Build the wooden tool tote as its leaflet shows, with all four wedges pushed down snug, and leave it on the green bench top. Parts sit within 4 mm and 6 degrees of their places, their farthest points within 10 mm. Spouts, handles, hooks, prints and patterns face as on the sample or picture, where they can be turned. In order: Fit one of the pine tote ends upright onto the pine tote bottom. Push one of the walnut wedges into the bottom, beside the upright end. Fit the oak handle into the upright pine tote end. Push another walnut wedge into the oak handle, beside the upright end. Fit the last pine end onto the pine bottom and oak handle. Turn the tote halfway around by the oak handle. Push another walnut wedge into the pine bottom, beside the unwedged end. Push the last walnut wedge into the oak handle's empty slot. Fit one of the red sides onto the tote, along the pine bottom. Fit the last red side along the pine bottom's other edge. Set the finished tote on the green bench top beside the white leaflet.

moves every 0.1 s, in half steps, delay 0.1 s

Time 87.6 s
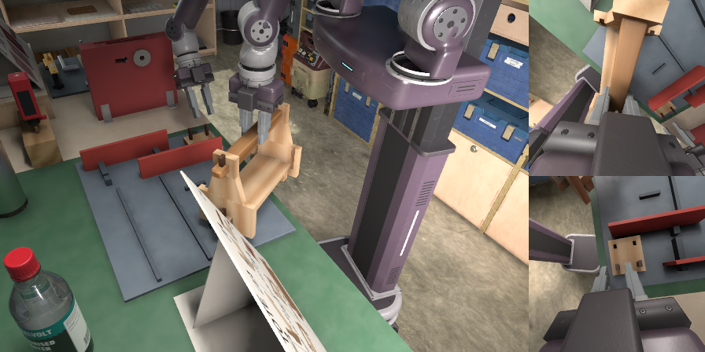C539 R464643489527584453414500450030e491539522 L499617424500600500404500528027e533498430

L503496501500412500500
L503496501500426500500
L503498501500450500500
L503500503501474502500
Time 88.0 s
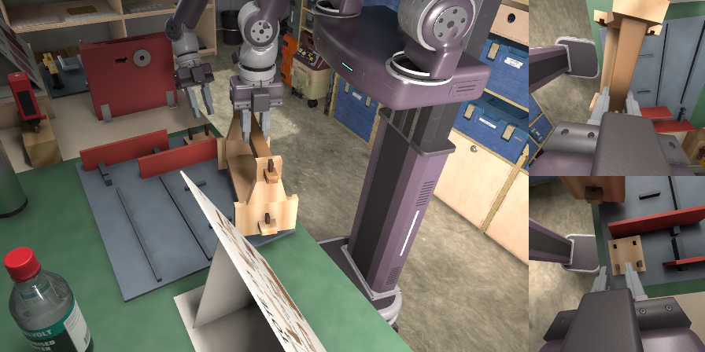C539 R464643489527584453414500450030e491539522 L499617424500600500407500464027e533499430

L504504505501484502500
L504508505500482500500
L503516503500484500500
L503522501500492500500
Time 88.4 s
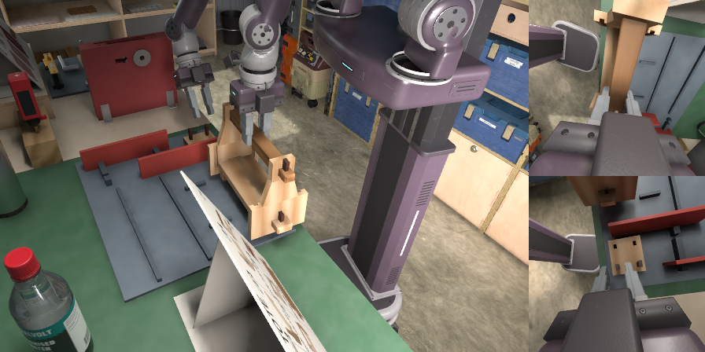C539 R464643489527584453414500450030e491539522 L499619425500600500412500452027e531500430

L503520501
L503510501
L504504501
L504500501
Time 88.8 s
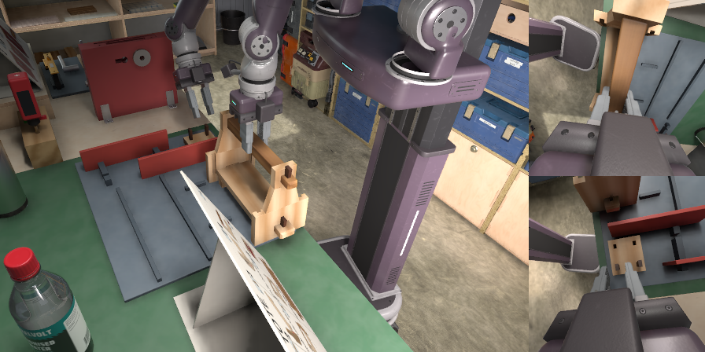C539 R464643489527584453414500450030e491539522 L499624425500600500413500451027e529503430

hold
hold
R502508499500500500494 L503498501
R504518499 L503496501500502500500
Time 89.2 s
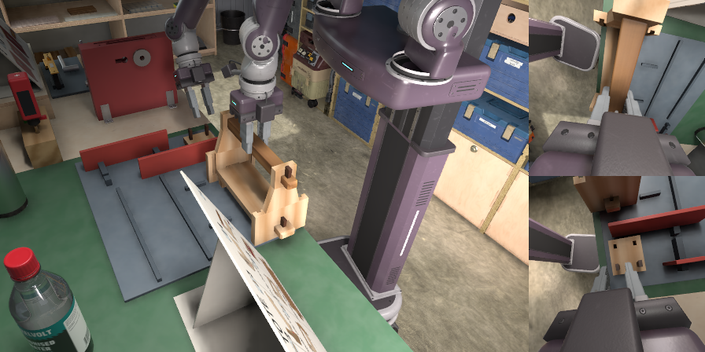C539 R464643489528584453414500450024e490540522 L499624425500600500413500451027e529503430

R506528498
R504532499
R504528499
R504522499499502503500
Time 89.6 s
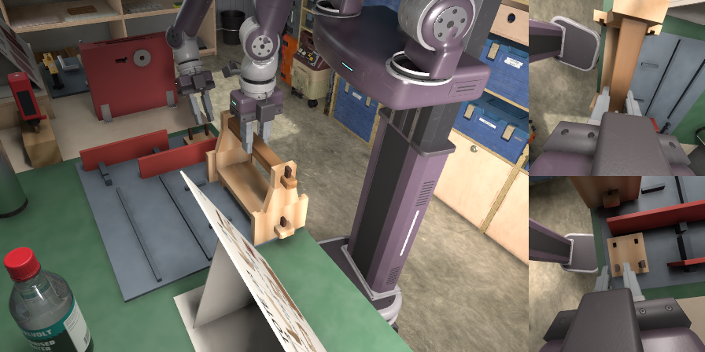C539 R465650488528584453414500449024e489546521 L499623425500600500413500451027e529503430

hold
R503502501501500502500
hold
hold
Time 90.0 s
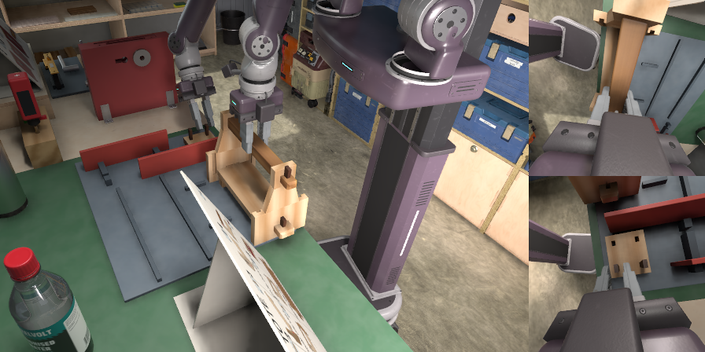C539 R465652488527584453413499450024e489547521 L499623425500600500413500451027e529503430

R502496499500500500476 L502500499500498500520
hold
R503498501
hold
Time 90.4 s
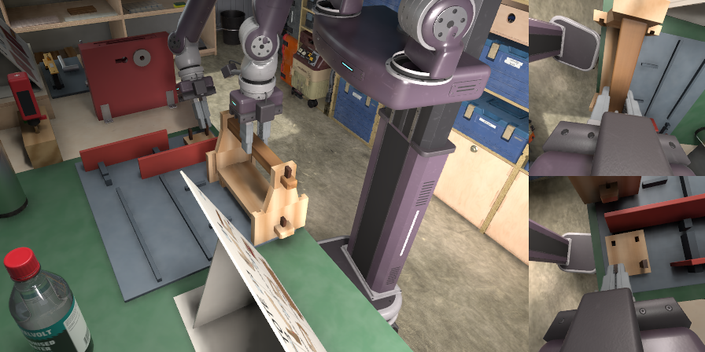C539 R465652488527584453414499450005e489547521 L499624425500600500413500451027e529503430

hold
hold
R502496499 L502496499
R502486499 L502484499
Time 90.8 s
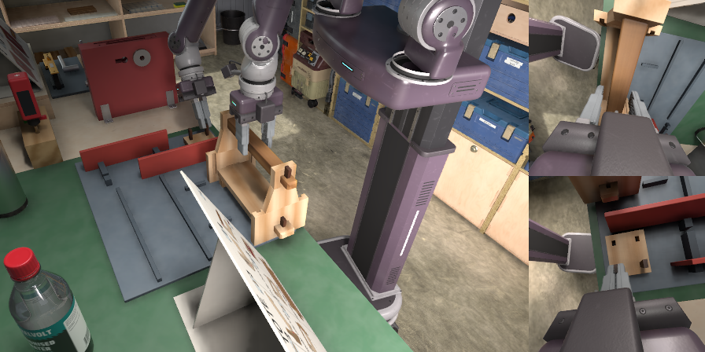C539 R465651488527584453413499450005e489547521 L499623425500600500413500451047e529503430

R502474499 L504470501
R504458499 L508454497502500499500
R506446494 L511444490508500497509
R517442470497500499500 L523454470517496494500
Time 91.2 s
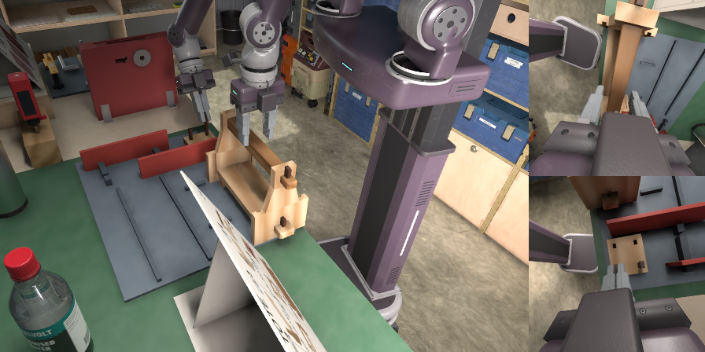C539 R465643488526584453413499450005e491539521 L500614424500600502413502451055e535497430

R527446446 L536468453529494492500
R534454428497500497500 L541476443535496496500
R541464419494500496500 L539476437534496505500
R543480414 L538478435532498512500
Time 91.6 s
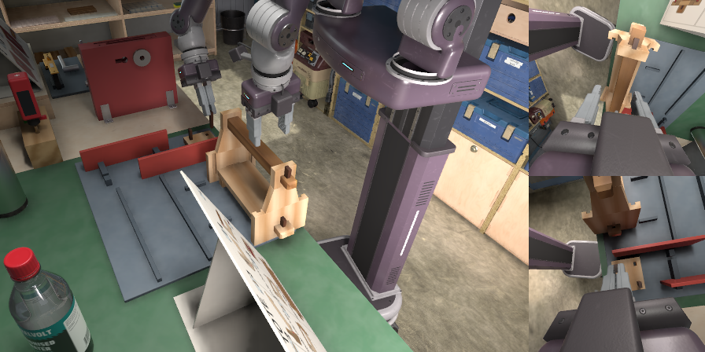C539 R472633473527583451413499450005e497531514 L508608412501596527415515449056e542495417

R541494419495502498500 L538482440528498518500
R535510432495502498500 L531486444523498523500
R530522447495500498500 L526488448520500527500
R521522463 L522490454516500526500
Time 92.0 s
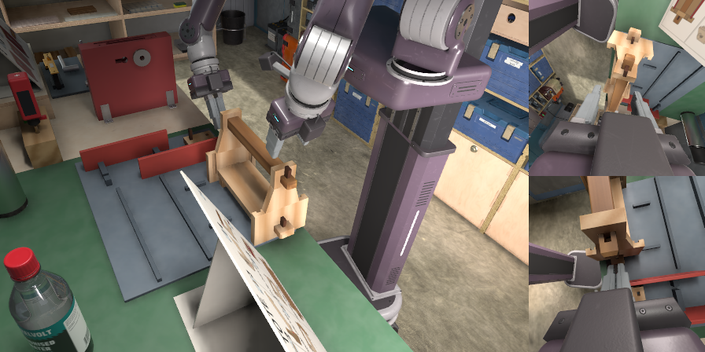C539 R480635458529581449413500451005e500533505 L515605399484588545413510451056e550497404

R513516478 L518492462511500526500
R507508491 L514494474507500519500
L510496486504500511500
L504496494502500506500
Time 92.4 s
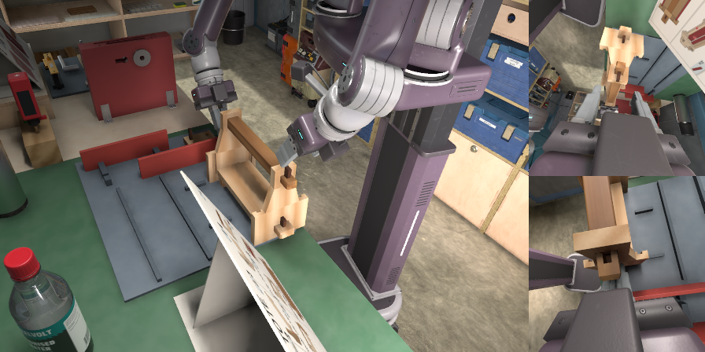C539 R482637454529581448413499451005e501535503 L518604392471581551413500451056e555499397

hold
hold
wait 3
R501498504 L502498506
L503498508
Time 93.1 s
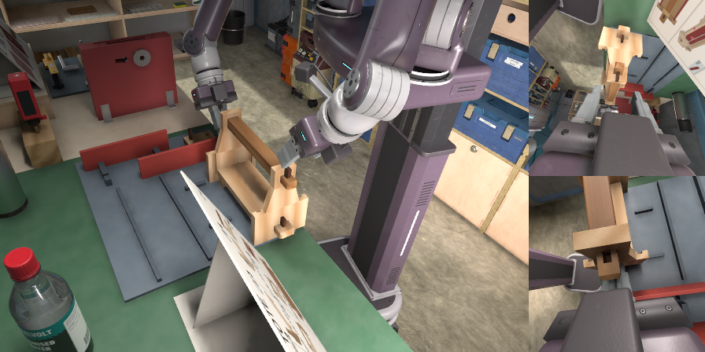C539 R482637454529581448413499451005e500535503 L518603392471581551413499451056e555500397

R501498504
hold
hold
R504506501
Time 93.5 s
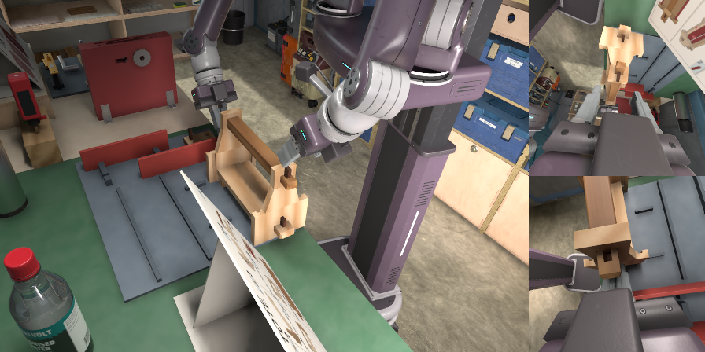C539 R482638454529581448413499451005e500534503 L518603393471581551413500451056e555499397

R506514500
R504518501
R503518501498502501500
R503516501
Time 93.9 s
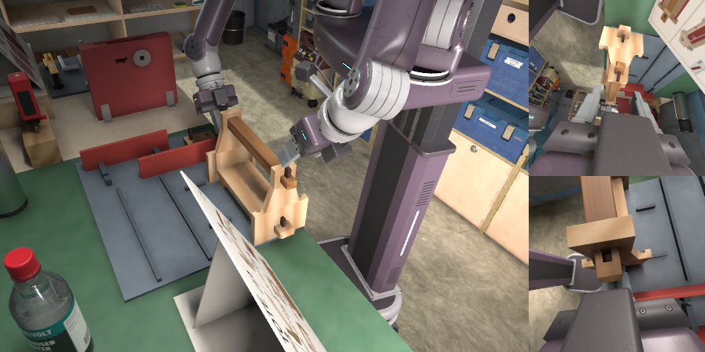C539 R483641454529580448413499451005e500538503 L518603393471581551413500451056e555499397

R503516501500500500500
R502520499
R502528499
R504538499
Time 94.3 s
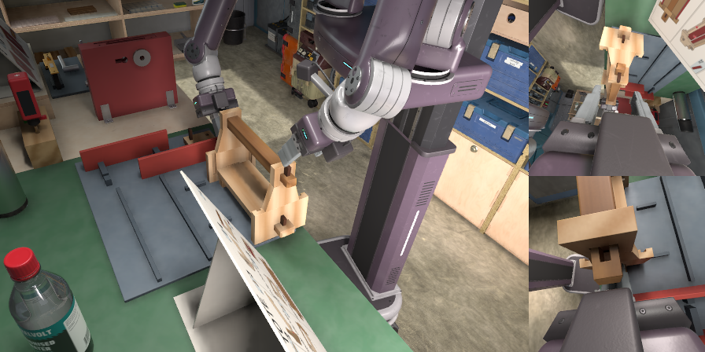C539 R483643454530579446413499451005e499540503 L519603393471581551413499451056e555499397

R503546497505502502500
R495502498500500500500
R495502498 L492502496
hold
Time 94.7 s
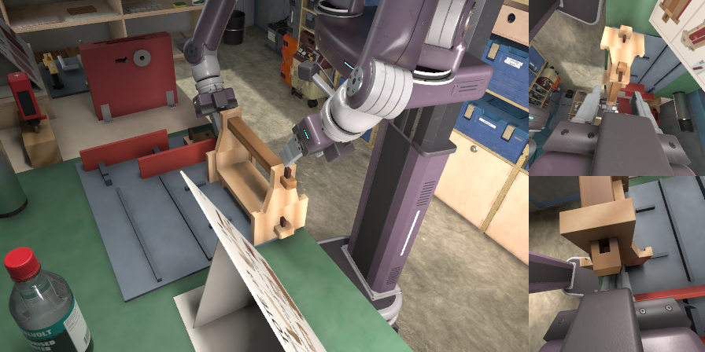C539 R481642454530578445413499451005e498540503 L518604393471581551413500451056e555500397

hold
hold
hold
R503500501
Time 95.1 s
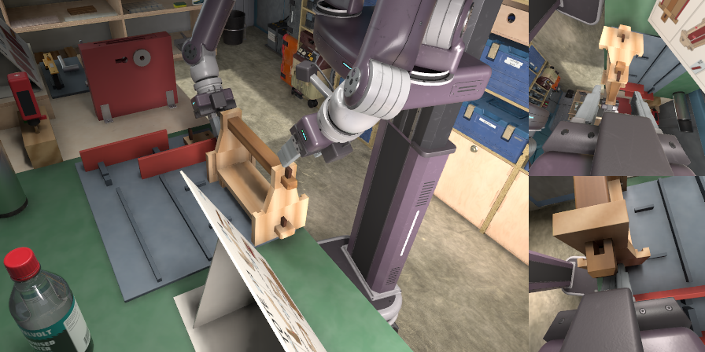C539 R482642454530578445413499451005e498540503 L518603393471581551413499451056e555500397

hold
R503498503
R503488508
R507478514
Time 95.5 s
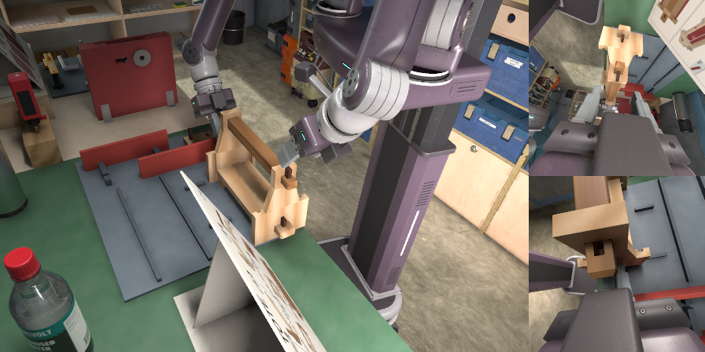C539 R482642454530578446413499451005e499539503 L518603393471581551413500451056e555499397

R514468527
R518466538
R517472536
R514480527
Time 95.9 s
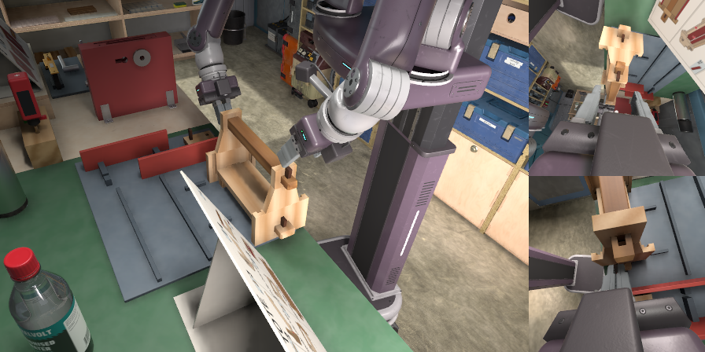C539 R485635461530578446413499451005e502532508 L518603393471581551413500451056e555499397

R507488514
hold
hold
hold
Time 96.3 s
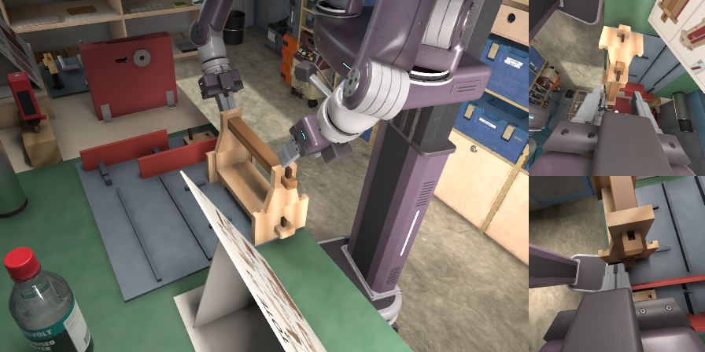C539 R485634462530578446413499451005e502531509 L518603393471581551413500451056e555499397

R497504491
R491512480503500501500
R487518469
R485522465503502501500
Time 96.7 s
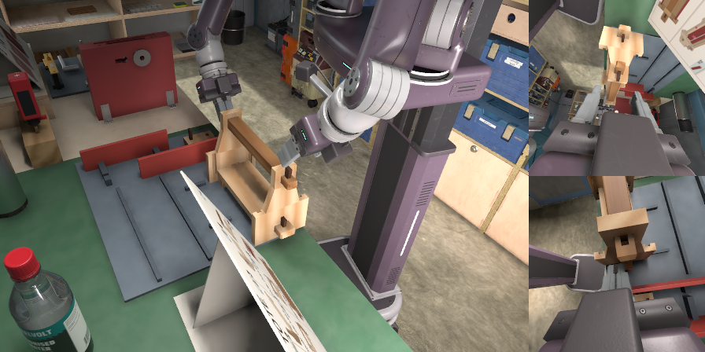C539 R483636458530579447413500450005e501534505 L518603393471581551413499451056e555499397

R492522473503502501500
R501518485
R503510497
hold
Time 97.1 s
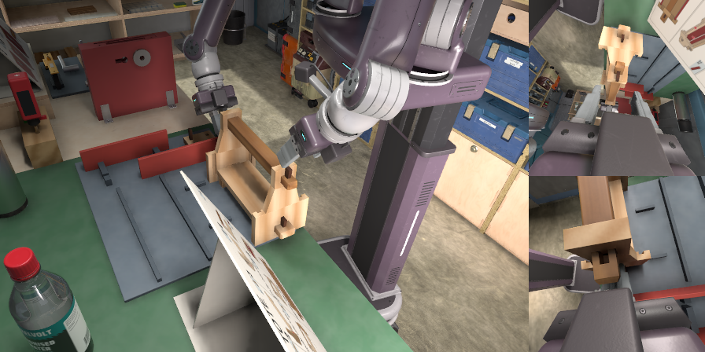C539 R483641453529580448413500451005e500538502 L518603393471581551413499451056e555499397

hold
R501498502
hold
R503504501
R503510501501500502500
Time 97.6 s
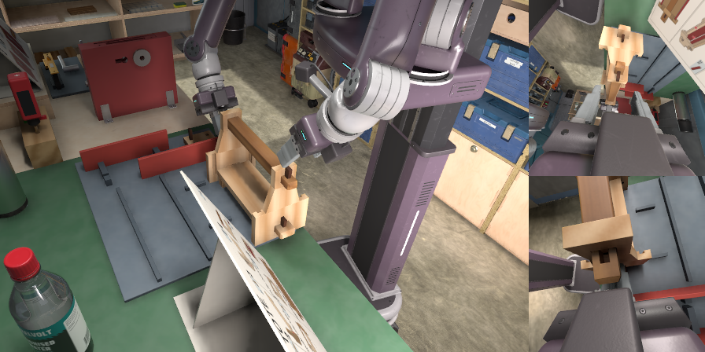C539 R483641453529580448413500451005e500538502 L518603393471581551413500451056e555499397

R503512501
R503510501
R501506502
hold
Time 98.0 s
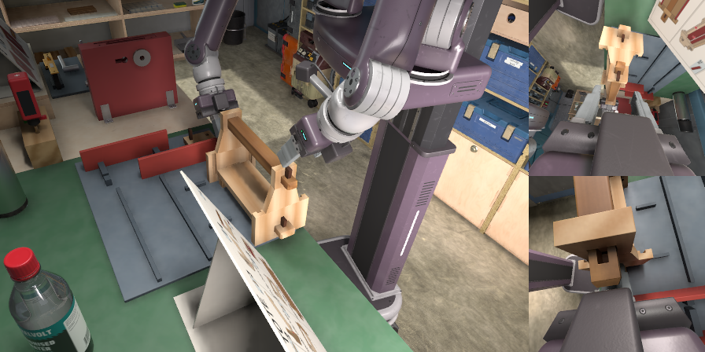C539 R483643453529580447413500451005e500539502 L518603393471581551413499451056e555499397

hold
R503506501500500500500
R503506501497500499500
R504510499
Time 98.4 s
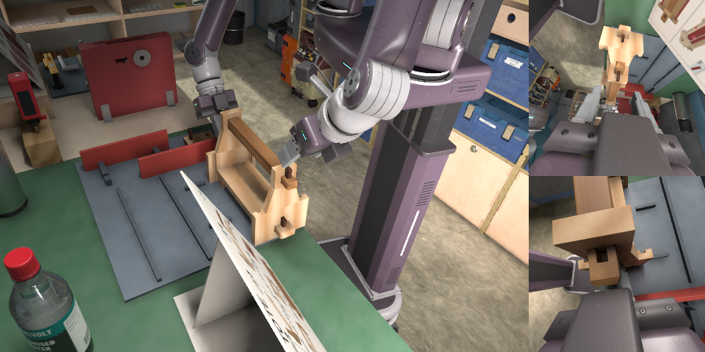C539 R483643453530579446413500451005e499540502 L518603393471581551413499451056e555500397

R504514499
hold
hold
hold
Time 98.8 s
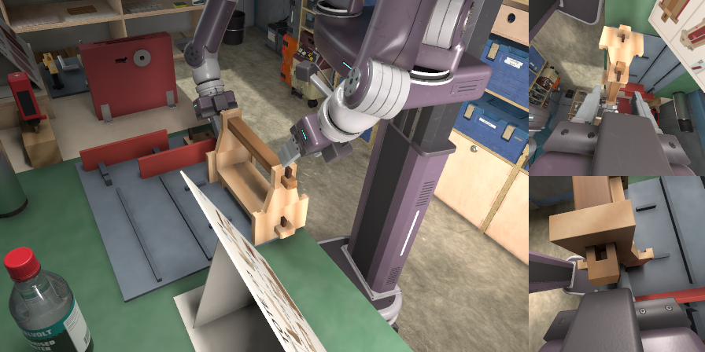C539 R483644453530579446413500451005e499541502 L518603393471581551413499451056e555500397

R503506501500500500500
R503504503497500499500
R501506504497500499500
R503510503497500499500
R503514503
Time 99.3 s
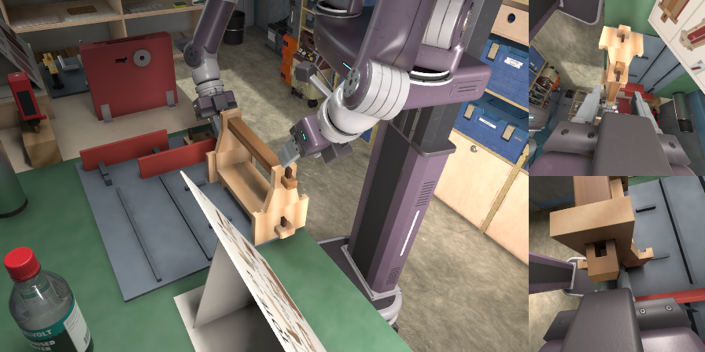C539 R483644453531577444413500451005e498542503 L518603393471581551413500451056e555499397

R503518501503500501500
R504518501
R504518501
hold
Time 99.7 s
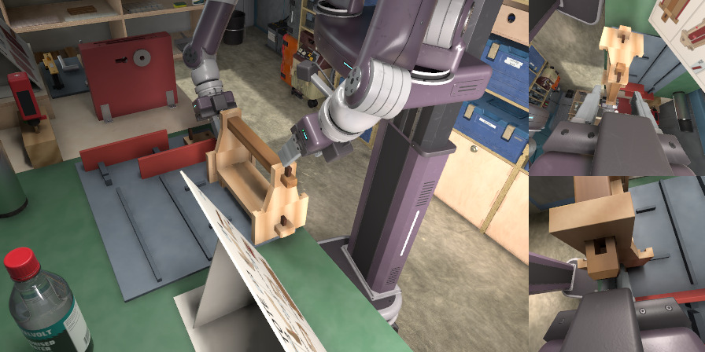C539 R483644453531576443413499451005e498543503 L519603393471581551413499451056e555500397

hold
R504506501
R504496499
R504498499
R504502499503500501500
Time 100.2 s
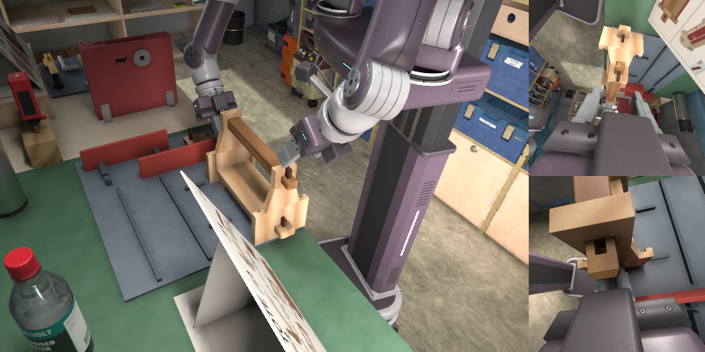C539 R483644453531578445413500451005e499542503 L518604393471581551413500451056e555500397

R504506499
R504510499
R504512501
hold
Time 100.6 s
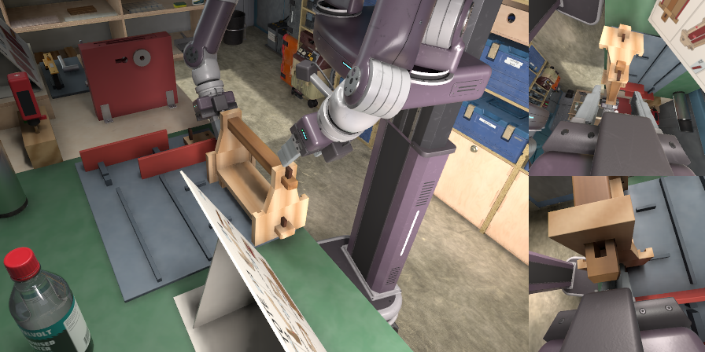C539 R483644453531578445413500451005e499542503 L518603393471581551413499451056e555499397

hold
R504512499503500501500
R504510499
R503500501
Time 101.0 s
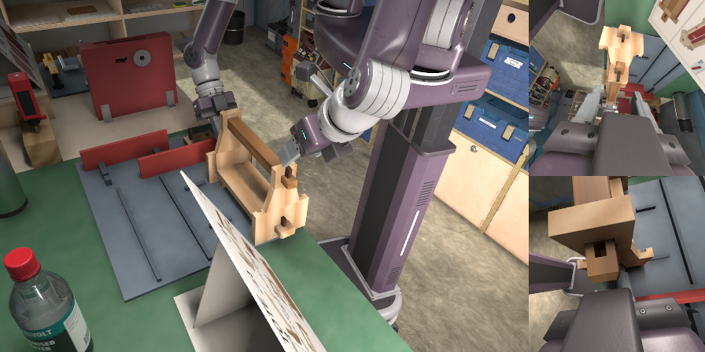C539 R483644453531578445413500451005e499542502 L518603393471581551413499451056e555500397

R501492504500500500500
R501490504
hold
R503496501
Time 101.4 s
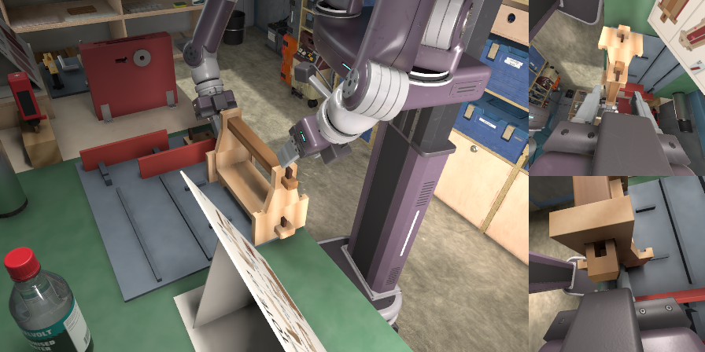C539 R483643453531578445413500451005e499541503 L518603393471581551413500451056e555499397

R504496499
hold
R504496499500500500500
hold
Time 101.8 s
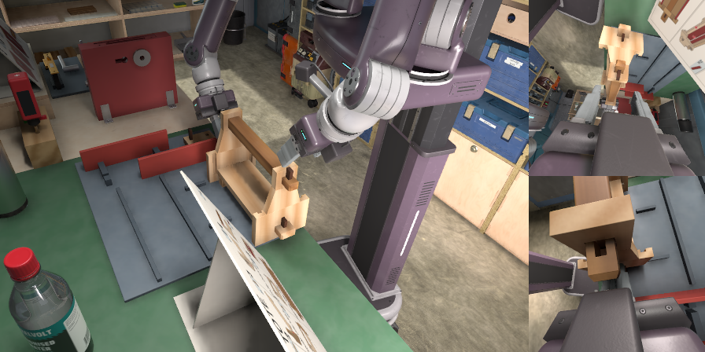C539 R483643452530578446413500451005e499540502 L518603393471581551413500451056e555499397

R502498499
hold
hold
R501504502501500502500
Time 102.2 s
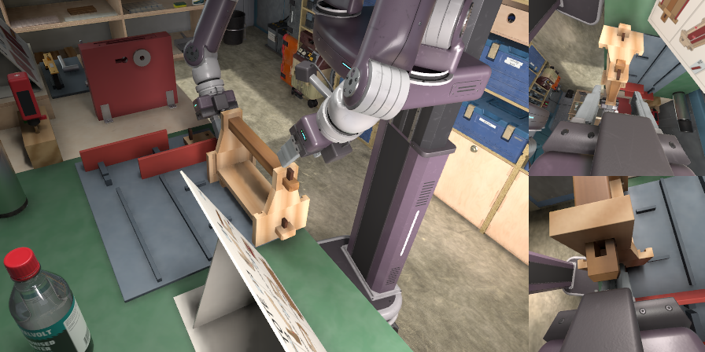C539 R483643452530578446413500451005e499540502 L518603393471581551413500451056e555499397

R501508502503500501500
R503510501503500501500
R503512501503500501500
R504518501503500503500
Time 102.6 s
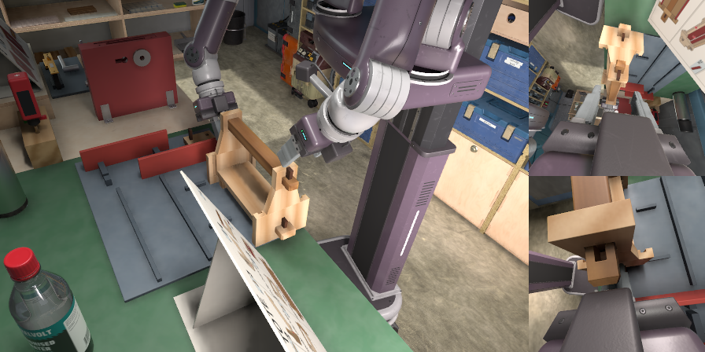C539 R483644452530579447413500451005e499541502 L518603393471581551413499451056e555499397

R504522501
R504526499505500502500
R504528499507500502500
hold
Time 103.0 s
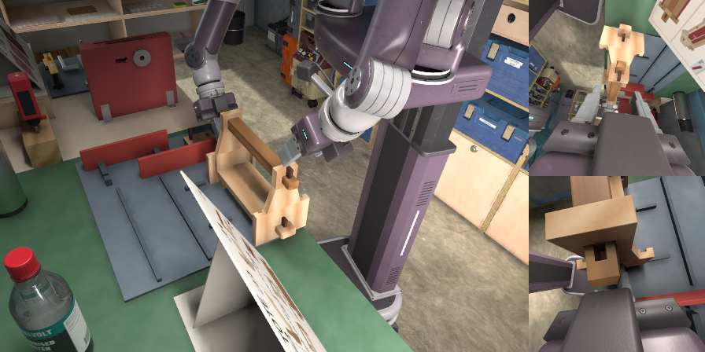C539 R483644452530579447413500451005e499542501 L519603393471581551413499451056e555500397

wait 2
R504520499505500502500
R504520499503500501500
R504526499
R505534496503500503500
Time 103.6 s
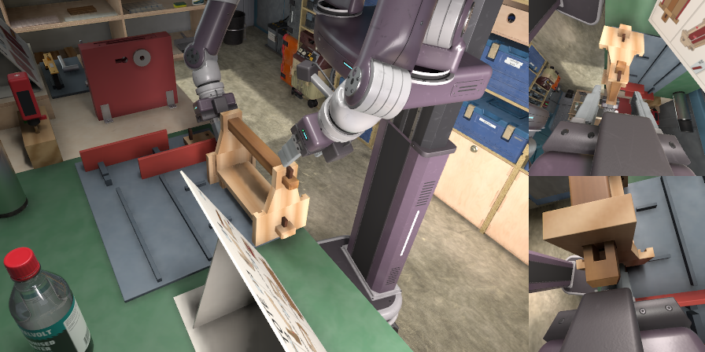C539 R483645452531578446413500450005e499543501 L519603393471581551413499451056e555500397

R505532496
hold
R505524496507500502500
hold
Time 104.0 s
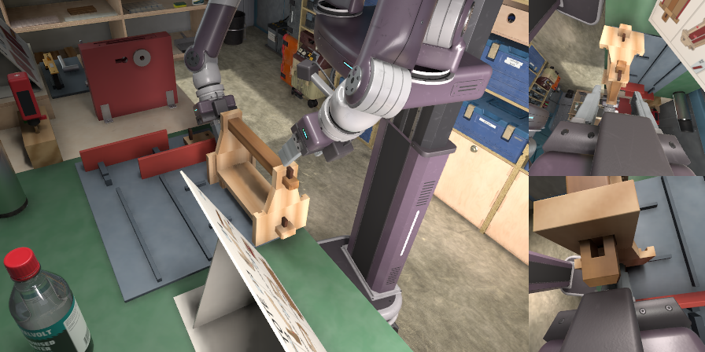C539 R483646452530579446413499450005e499544501 L519603393471581551413499451056e555500397

R506524498
R504522499
R504514499503500501500
R503508501
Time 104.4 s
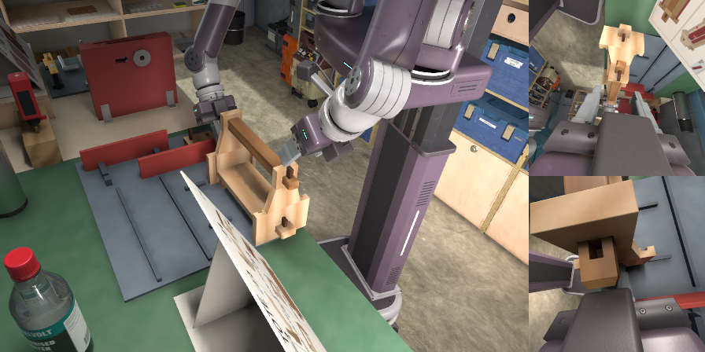C539 R483646452530579447413500450005e499544501 L519603393471581551413499451056e555500397

R503510501
R502514499
R502520499
R504524499
